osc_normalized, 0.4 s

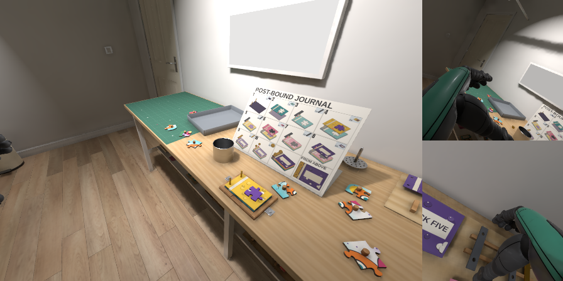R 565 -713 60, -2 2 -100, 63 -77 -3, 96, tips 15 -9 124, 21 102 125, 4 103 125, -13 103 122, -28 102 104. L 364 393 286, 69 -71 -14, -69 -60 -41, 96, tips 15 12 123, 21 -106 124, 4 -106 125, -13 -107 122, -28 -104 102. Base. Head 8 17. Camera 206 12 451, 85 13 -52, 13 -99 -3

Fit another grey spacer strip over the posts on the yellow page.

[0.010, 0.002, -0.110, -0.011, -0.015, 0.014, -0.99, 0.000, 0.000, 0.000, 0.000, 0.000, 0.000, 0.000, 0.000, 0.000, 0.000, 0.000, 0.000, 0.000, 0.000, 0.000, 0.000, 0.000, 0.000, 0.000, 0.000, 0.000, -1.00, 0.000, 0.000, 0.000, 0.000, 0.000, 0.000, 0.000, 0.000, 0.000, 0.000, 0.000, 0.000, 0.000, 0.000, 0.000, 0.000, 0.000, 0.000, 0.000, 0.000]
